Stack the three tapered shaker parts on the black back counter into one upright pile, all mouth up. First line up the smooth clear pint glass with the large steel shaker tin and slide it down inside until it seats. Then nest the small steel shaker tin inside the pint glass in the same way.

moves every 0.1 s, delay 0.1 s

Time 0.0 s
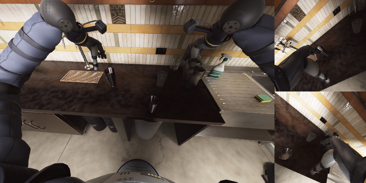C548 R562562343500600500508500600096t515488623i521606624m504606625r487607622l472604602e621552281 L456563351500600500492500400096t515512623i521394624m504394625r487393622l472396602e390556297

hold
R500501500 L500502500
R500506500e500506500 L500506500e500506500
R500512500e500513500 L500512500e500512500
R500518500e500519500 L500517500e500518500
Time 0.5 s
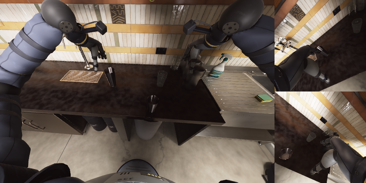C548 R562562343500600500508500600096t515488623i521606624m504606625r487607622l472604602e621551281 L456564351500600500492500400096t515512623i521394624m504394625r487393622l472396602e390555297

R500522500e500523500 L500522500e500523500
R500526500e501525499 L500526500e500526500
R500529500e501526499 L500529500e499527499
R500526500e501524499 L500526500e499524499
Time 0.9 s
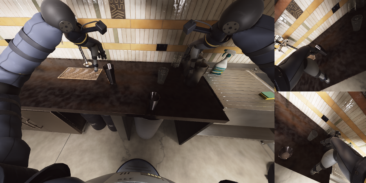C548 R562563343500600500508500600096t515488623i521606624m504606625r487607622l472604602e621551281 L456564351500600500492500400096t515512623i521394624m504394625r487393622l472396602e390555297

R500524499e501523499 L500524500e499523499
R500521499e500521500 L500521499e500521500
R500519500e500520500 L500519499e500520500
R500521500e500521500 L500521500e500521500
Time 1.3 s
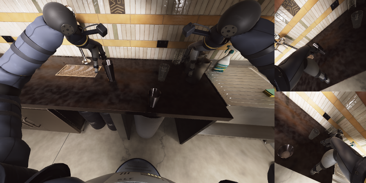C548 R562564343500600500508500600096t515488623i521606624m504606625r487607622l472604602e621552281 L456565351500600500492500400096t515512623i521394624m504394625r487393622l472396602e390556296

R500522500e500523500 L500522500e500522500
R500523500e500524500 L500523500e500523500
R500523500e500523500 L500522500e500523500
R500522500e500522500 L500522500e500523500
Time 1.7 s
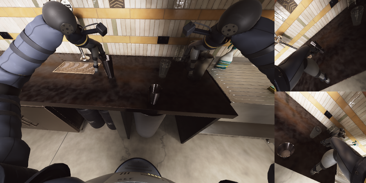C548 R562563343500600500508500600096t515488623i521606624m504606625r487607622l472604602e621551281 L456565351500600500492500400096t515512623i521394624m504394625r487393622l472396602e390555296

R500521500e500522500 L500521500e500522500
R500521500e500522500 L500521499e500522500
R500520500e499522501 L500520500e501522501
R500517499e499520501 L500517500e502520502
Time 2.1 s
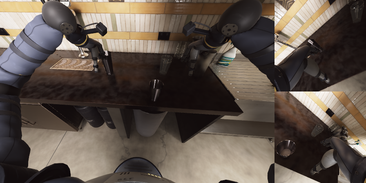C548 R562563343500600500508500600096t515488623i521606624m504606625r487607622l472604602e621551281 L456564351500600500492500400096t515512623i521394624m504394625r487393622l472396602e390555296

R500511499e499514501 L500511500e501513501
R500504500
L500501499
hold
